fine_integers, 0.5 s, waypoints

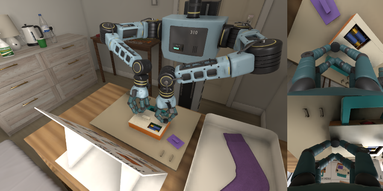R 479 -92 72, 28 0 -96, 2 100 0, 18, tips 19 -17 130, 19 17 131, -19 6 127, -19 -5 127. L 449 43 67, -2 -2 -100, 63 -77 0, 18, tips 19 17 131, 19 -17 131, -19 -6 127, -19 6 127. Base. Camera 914 242 563, -67 -45 -59, -53 85 -4
47899,-9236,7151,352,28608,-7,1801,1866,-1683,13031,1857,1739,13065,-1857,582,12693,-1857,-537,12680,44856,4300,6670,29495,10564,-437,1803,1868,1734,13071,1857,-1689,13074,-1857,-556,12709,-1857,558,12711,0,0,0

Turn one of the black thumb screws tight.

47829,-9270,7304,273,28573,-43,538,1867,-1788,13035,1857,1845,13066,-1857,688,12698,-1857,-643,12685,44747,4450,6713,29889,9456,-441,543,1875,1865,13072,1857,-1780,13069,-1857,-661,12709,-1857,663,12712,-7,6,-2
